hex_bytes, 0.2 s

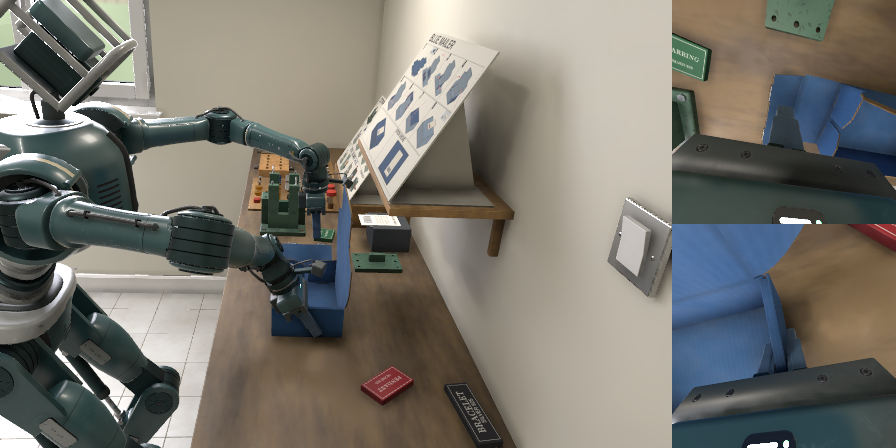R -1 666 972, 52 85 4, 5 1 -100, 9. L -12 596 1303, 8 100 0, 5 -1 -100, 0. Base. Camera 1487, 3 40 92, 100 -7 0

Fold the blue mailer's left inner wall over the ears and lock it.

800800800800800800EC27F569C85180575F7FFFF3800800800
